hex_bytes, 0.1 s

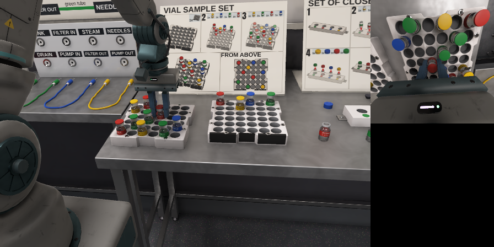R -92 381 701, 0 100 -1, -98 0 18, 23. Base. Camera 426, -3 51 86, 100 6 0

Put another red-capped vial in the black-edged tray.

80080078D800800800FEC800800800
